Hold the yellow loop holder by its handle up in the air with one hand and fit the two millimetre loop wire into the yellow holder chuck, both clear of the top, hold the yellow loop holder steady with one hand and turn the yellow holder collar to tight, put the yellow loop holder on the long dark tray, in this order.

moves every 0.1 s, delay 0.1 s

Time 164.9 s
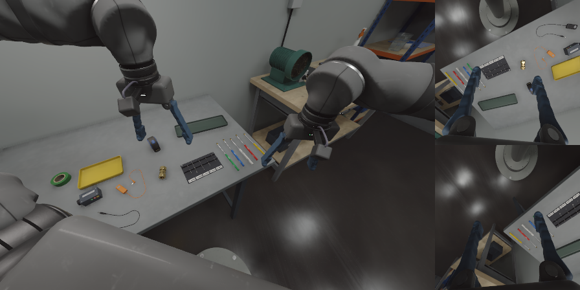C548 R556592314500600500400500510124e630530277 L465574323500600500401500510124e385503301

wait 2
L498500501500499500500
L496500502500498499500
L492499504500496499500e493502493
L489499506499494498500e491502490
L486498508499491498500e489502487
L483499509499490497500e486505486
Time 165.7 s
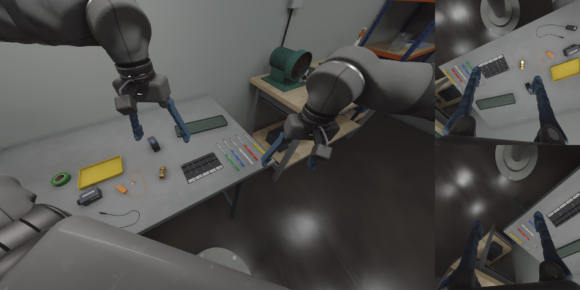C548 R556592314500600500400500510124e630530277 L464574324501600500400501507124e383504299

L480499509499488497500e484507483
L478500510498487496500e482510482
L476501510498486495500e480513480
L474503510497485494500e479516479
L473504509496484493500e478519478
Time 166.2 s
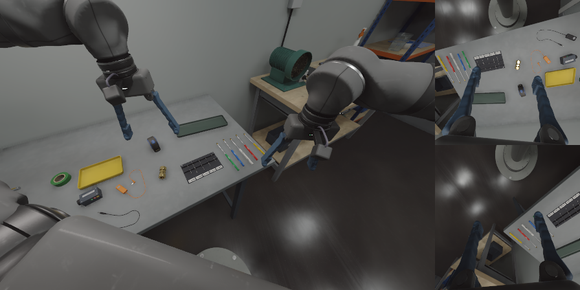C548 R556592314500600500400500510124e630530277 L454574329508600498401508488124e375508291

L474507508495484492500e478523479
L475509508494484491500e479526480
L478513506494485490500e480530482
L481516506493486489500e481534485
L485519505492487488500e483537488
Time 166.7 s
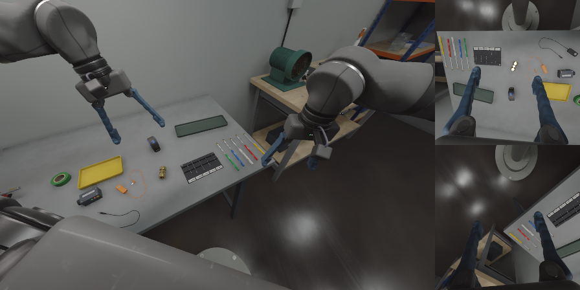C548 R556592314500600500400500510124e630530277 L443577333523597494409519463124e365519282

L489521504491488488500e486539492
L495524503490489488500e489541497
L502526503489491488500e492542502
L508528502489494488500e496542507
L514528502488496489500e500542512
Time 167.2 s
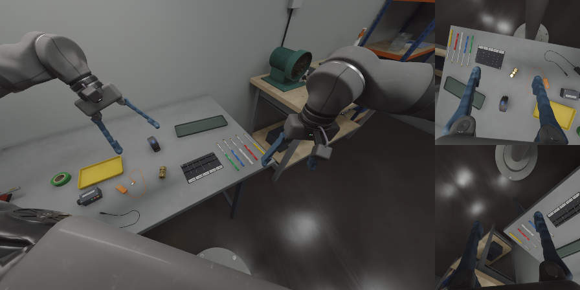C548 R556592314500600500400500510124e630530277 L439586334543589486422529444124e359537279

L520528501488498490500
L524528501488500491500e507539522
L528527500489501492500e510534525
L533524500489503493500e514529529
L536524499489505495500e517525533
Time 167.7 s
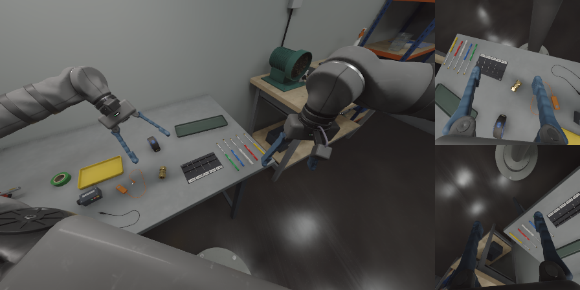C548 R555592314500600500400500510124e630530277 L447598335557578473429530436124e360555286

L534522498490506498500e519519534
L532520497492506500500e520513534
L531518497493507501500e521508533
L528516497494507503500e522503532
L525515497495507504500e522498531
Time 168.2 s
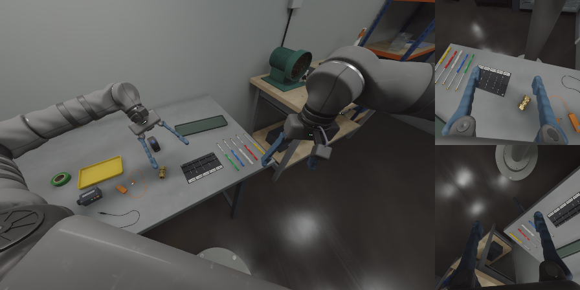C548 R556592314500600500400500510124e630530277 L462608334556570456424523439124e369563301

L521513498496507505500e522495529
L518512498496506506500e521492527
L514511499497506507500e521490525
L511510499498505507500e519488522
L508508501499504507500e517487519
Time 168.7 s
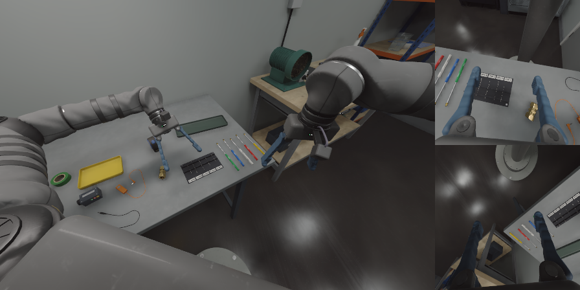C548 R556592314500600500400500510124e630530277 L472614333545571446417512446124e379561314

L506507501500504507500e515487516
L504506501500503507500e513488513
L502505501500503506500e511489511
L501504502500502505500e509491508
Le507492506
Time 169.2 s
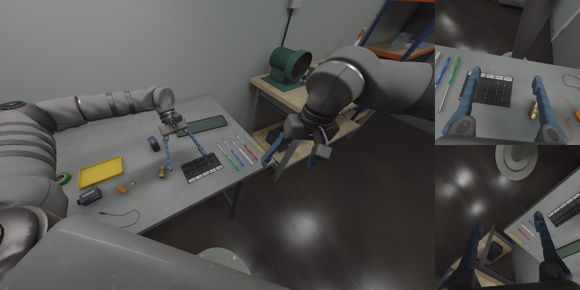C548 R555592314500600500400500510124e630530277 L474617333535574443413503451124e386556321

L500502501500501502500
hold
hold
hold
R500500500500522500460 L500515500501500500460
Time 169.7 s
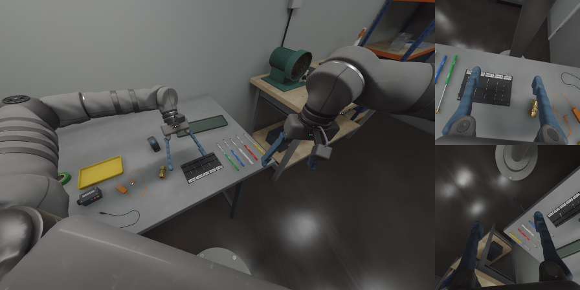C548 R556592314500600500400500510124e630530277 L474618334531575442412500452124e388554323

R500500500500544500460 L500529500501500500460
R500500500500559500460 L500538500500500500460
R500500500500563500500 L500535500
R500500500500563500460 L499523500500500500460
R500500500500563500460 L499511500500500501460
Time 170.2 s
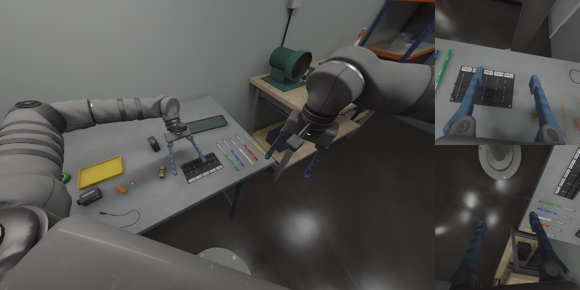C548 R556592314500600500424500565089e630532277 L475629334531575442412500453098e389558324

R500500500500564500460e500516504 L500503500501499501460
R500502503500562500460 L500501500501499500460
R499509519501550502460 L500500500501500500460
R498517538502536503464 L500500500500500500467
R498523553502527504500
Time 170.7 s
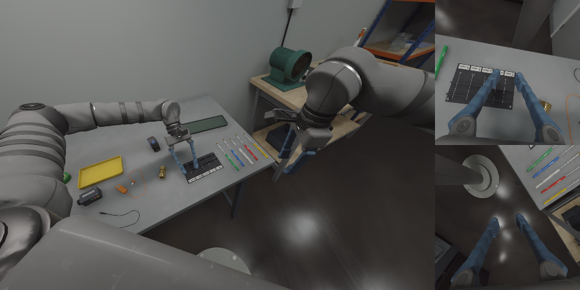C548 R555593316500600500507500600039e630539279 L474631334531576443412500452031e389559324

R498526559503524504500
R498528560503523504500
R498529560504522503500
R498531560504522503500
R498532560504522504500
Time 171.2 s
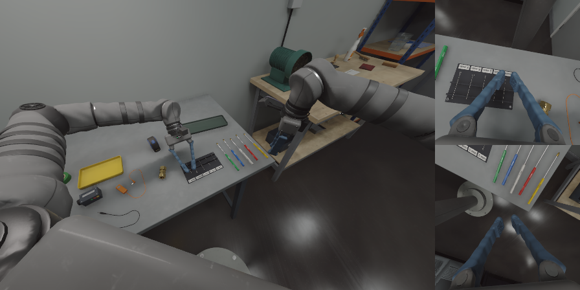C548 R554603338495600503542499591019e624548287 L474631334531576442412500452013e389559324

R498533559504523504500e477530518
R499535558504523504500
R498538556504522503500
R499540553505522503500
R499541543505521503500
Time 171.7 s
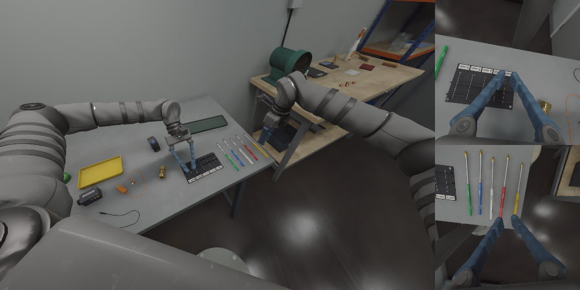C548 R554619366491599510573500568019e612560296 L474631334531576442412500452013e389559324

R499539532504519503500
R499528518503512502500
hold
hold
hold
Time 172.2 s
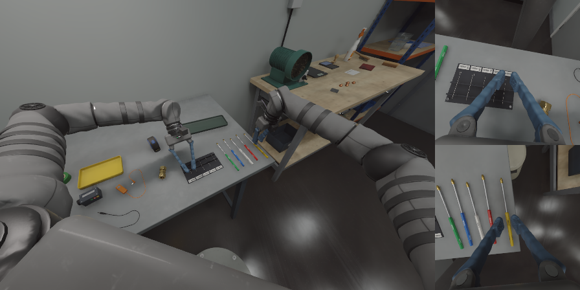C548 R553634379491598515587501549019e604570299 L474631334531576442412500452013e389559324

R500507501501500500500 L500508501
R500514501 L501515501
R500518501 L501518500
R500516501 L501517500
R500513500 L500513500
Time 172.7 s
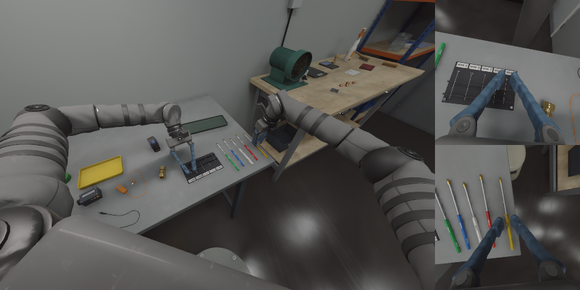C548 R553637380491598517587500549019e604572298 L475635334531575442412500452013e390561324

R500511500 L500511500
R500508500 L500508500
R500506500 L500506500
hold
R500502500
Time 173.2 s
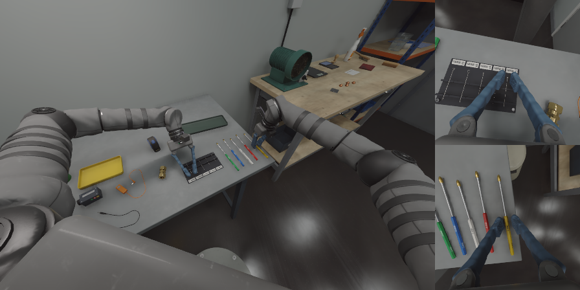C548 R553642380491598517587500549019e603574298 L475640334531575442412500452012e391563325

hold
hold
R500502500500501500491 L500502500500500500494
R500502500500501500491 L500502500500500500494
R500502500500500500491 L500502500500500500494
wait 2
R500501500500500500495 L499501499500500500495
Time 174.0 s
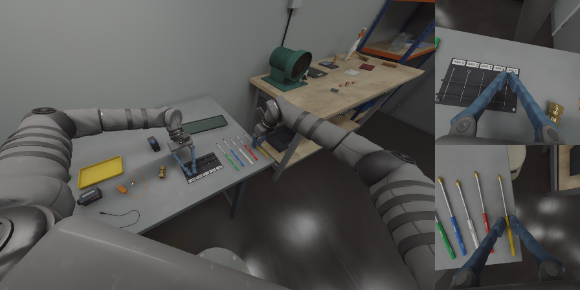C548 R553642380491598517587500549010e603575298 L475640334532576443412500452003e391563325

R501501500500500500495
hold
L500501500
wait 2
R499492500 L500493500499500500500
R498484500500500501500 L501484501497499498500
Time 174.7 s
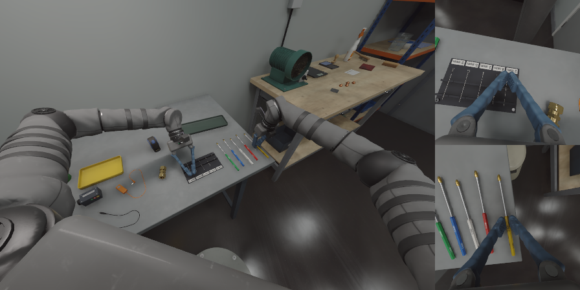C548 R553642380491598517587500549008e604575298 L475640334532576443412500452000e391563324

R496479500503497506500 L503473502492498494500
R495479500506493512500 L505467503487497490500
R494480500508490517500 L508459506484496487500
R491479499509489519500e523519479 L511454508483496486500e505498504
R489478498509489519500 L513451511483496486500
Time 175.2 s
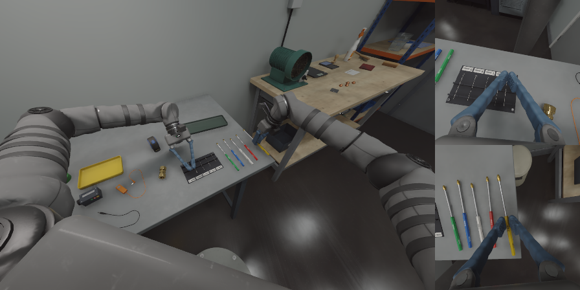C548 R551635379478595521584507555007e609575294 L476629335540564435414502449000e390563324

R488477498510490519500 L515450513483496486500
R487476498509490519500 L517450515483496486500
R486477497509490520500 L518451516482496485500
R484477496509489520500 L519452517482496485500
R484478496509489520500 L519453518482496486500
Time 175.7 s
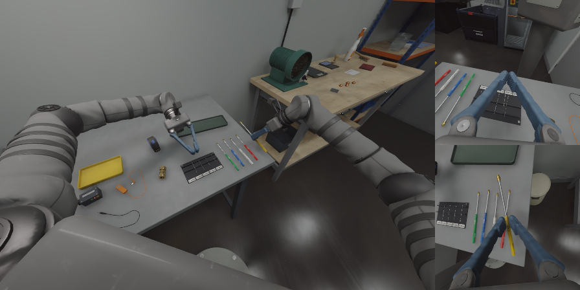C548 R546624378449581527569520569007e616583286 L483607341555536425418506443000e395563327

R483478496509489519500 L520454519483496486500
R482479496509490519500 L520455520483496486500e520507510
R482479495509490519500 L521455521482495486500e520507510
R481480494510490520500 L521456521482495486500
R481480494510489520500 L522457522482495486500
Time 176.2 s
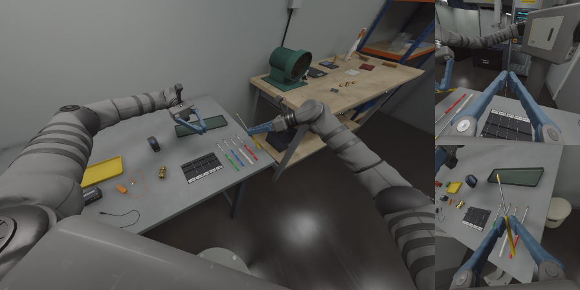C548 R538615376424559527550528582007e617591282 L491587349564503423423507436000e403566332

R481481494509489519500 L522458523483495486500
R481480494509490519500 L523458524483495486500
R480481493509490519500 L523459525482495485500e524510507
R481483493509490519500 L524460525482496485500
R483485494509489519500 L525461526482496486500
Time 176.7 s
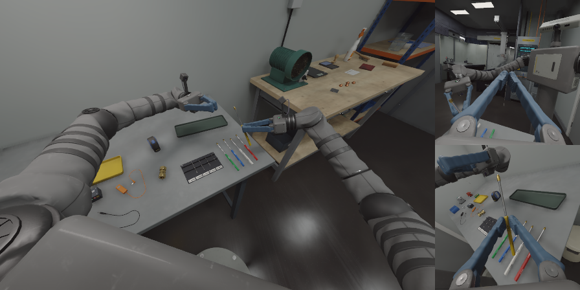C548 R531607374408534520530527592007e611599281 L500569358566473430429505430000e413571336

R485486495509489519500 L525462527482495486500
R486487495509489519500 L525465527482495486500
R488488495509490519500 L525471526482495486500
R490490496509490518500 L523478523483495487500
R493494497506493513500 L519490518484495488500e519515499
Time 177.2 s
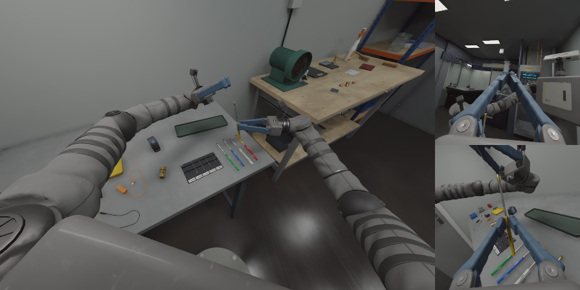C548 R523600371400501505505518598007e600603285 L512551371560440447434500425000e426575338

L514501512487496490500
L509505506491497494500
hold
R500500500
L500501500
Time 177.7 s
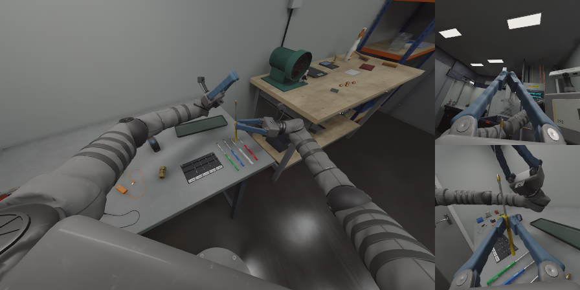C548 R521598370401489498497513599007e595603288 L518550376553424462437496422000e432581338

hold
L500501500
L501505497502500501500
L502510495
L502512495502500501500
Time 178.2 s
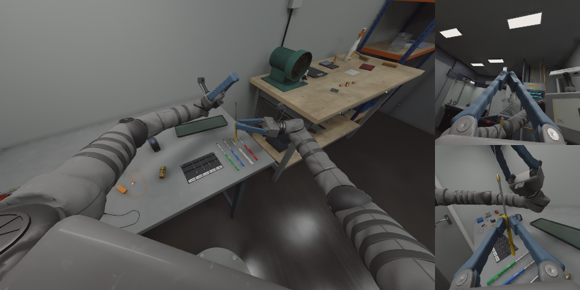C548 R521598370401489499497513599007e595603288 L518551376554425461438496422000e432581338

L502510497
L501506499
L501503500
hold
L500501500
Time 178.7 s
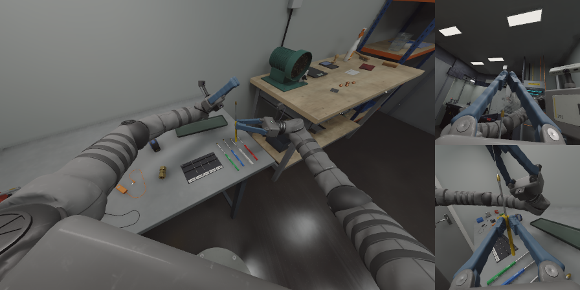C548 R521598370401489499497513599007e595603288 L519554375554426460438496422000e433583337

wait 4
L500501499
L500502499
L500503499
L500503500
L501503500
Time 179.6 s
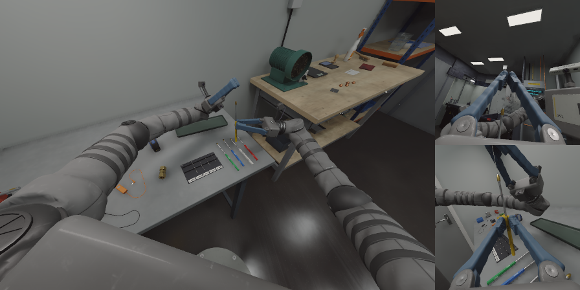C548 R521598370401489499497513599007e595603288 L519555374554426460438496422000e433583337

hold
hold
hold
L500502500
L500504499
L500505499
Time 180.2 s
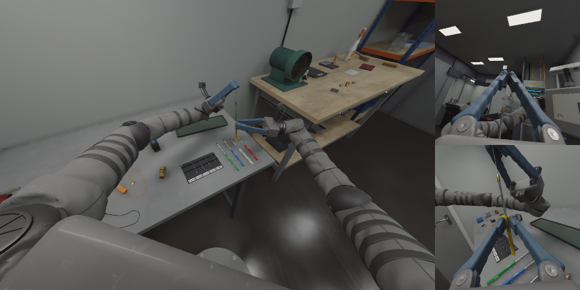C548 R521598370401489499497513599007e595603288 L519556374554426460438496422000e433584337

L501505499
L501504500
L500503500
L500502500
L500502500
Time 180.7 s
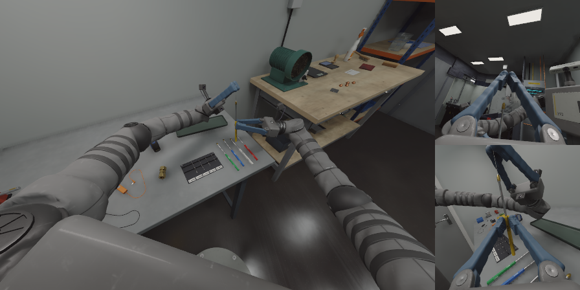C548 R521598370401489499497513599007e595603288 L519558374554426460438496422000e434585336

hold
hold
hold
L500501500500500500513
hold
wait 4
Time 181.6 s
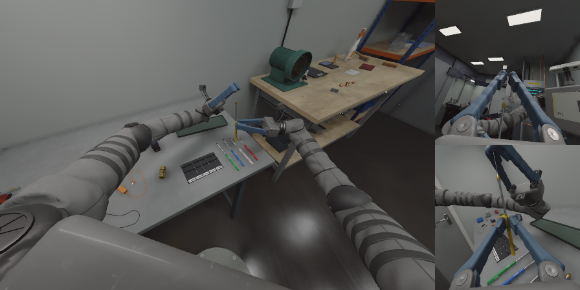C548 R522598370401489499497513599007e595603288 L519558374554426460438496422017e434585336

L500501500503500503500
L501503499508501509500
L502504498512501515500
L502506498514501518500e491472508
L502506498514501518500
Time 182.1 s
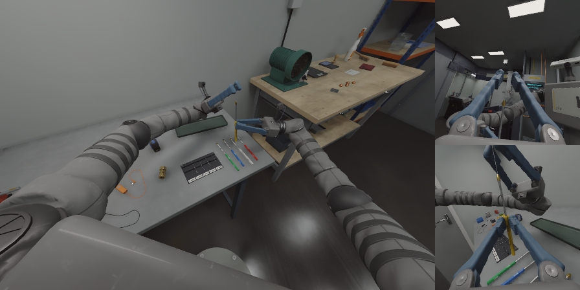C548 R521598370401489499497513599007e595603288 L520559374560434455437497422019e433582337

L502507498514501518500
L502507498515501518500
L502507498515501519500
L502506498515501519500
L502506499515501519500
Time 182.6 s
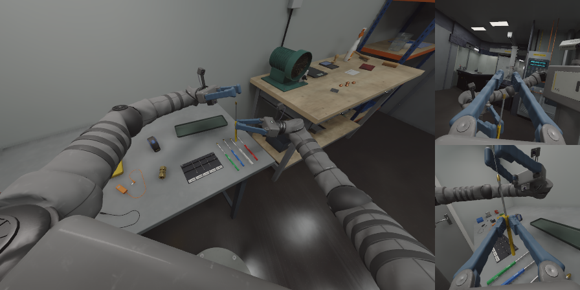C548 R522598370401489499497513599007e595603288 L521562373573464442437497422019e430570340

L502506499515501518500
L502507499515501518500
L501507499514501518500e496467502
L500507499515501518500
L500507499515501519500
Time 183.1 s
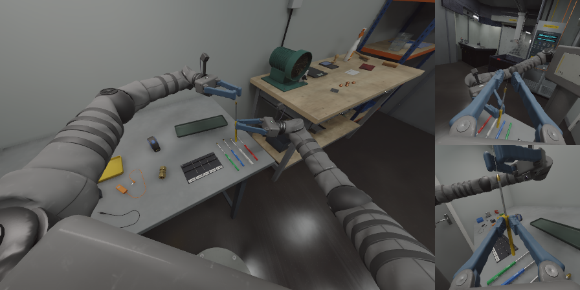C548 R521598370401489499497513599007e595603288 L521565372578499437437496422019e428557342

L500507499515501519500
L501507499515500519500
L501507500515501518500
L500507500515501518500
L500507500514501518500
